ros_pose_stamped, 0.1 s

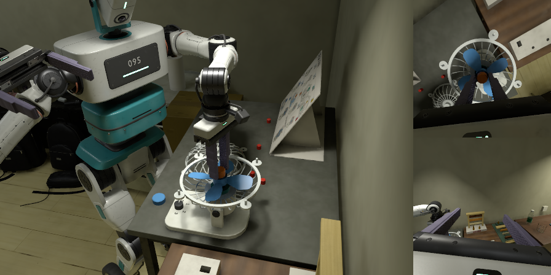R 414 -350 501, 96 22 -15, 20 -97 -14, 128. L 537 -50 186, 0 0 -100, 10 -99 0, 39. Base. Camera 1047 -591 773, -60 59 -54, 73 68 -6
right_pose: {position: {x: 0.4142, y: -0.3500, z: 0.5007}, orientation: {x: -0.758, y: -0.032, z: -0.641, w: 0.118}}
right_gripper: {position: 0.1280}
left_pose: {position: {x: 0.5370, y: -0.0502, z: 0.1862}, orientation: {x: 0.999, y: 0.052, z: 0.002, w: 0.001}}
left_gripper: {position: 0.0385}
base: {forward: 0.0000, left: 0.0000, turn_left: 0.000}

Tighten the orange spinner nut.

right_pose: {position: {x: 0.4141, y: -0.3502, z: 0.5008}, orientation: {x: -0.758, y: -0.032, z: -0.641, w: 0.118}}
left_pose: {position: {x: 0.5375, y: -0.0498, z: 0.1863}, orientation: {x: 0.955, y: 0.297, z: 0.002, w: 0.001}}
base: {forward: -0.0001, left: 0.0000, turn_left: 0.000}
